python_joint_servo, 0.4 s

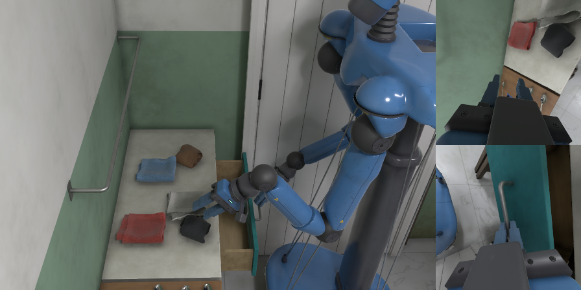R joints -15 -40 111 14 -28 -92, 302 -131 689, 63 29 -72, 75 0 66, 10. L joints 6 4 139 10 -93 -93, 535 226 1019, 76 -9 -64, -64 0 -77, 39. Torso joints 626. Base. Camera 543 1187 2014, -4 -79 -62, -100 4 2
right.servo_j([-0.254, -0.697, 1.937, 0.251, -0.496, -1.603])
right.gripper.move(0.010)
left.servo_j([0.108, 0.076, 2.418, 0.172, -1.630, -1.628])
left.gripper.move(0.039)
torso.move(0.626)
base.move(0.000, 0.000, 0.000)

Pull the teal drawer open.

right.servo_j([-0.260, -0.710, 1.941, 0.256, -0.502, -1.596])
right.gripper.move(0.006)
left.servo_j([0.108, 0.075, 2.422, 0.173, -1.631, -1.628])
